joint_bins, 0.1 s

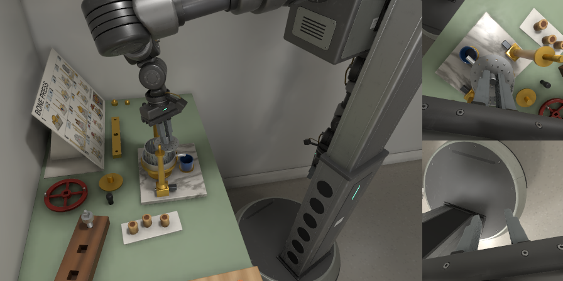R joints 5 7 -116 24 6 -4 -93, 83 -173 523, 3 23 -97, 47 -86 -19, 40. L joints 49 80 -89 116 -66 -15 -52, 232 492 940, -21 -3 -98, -11 99 -1, 11. Torso joints 924. Base. Camera -405 830 1572, 58 -47 -66, -59 -81 6

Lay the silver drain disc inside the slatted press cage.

128 128 128 128 128 128 128 92 128 125 129 120 129 130 123 0 128 128 128 128
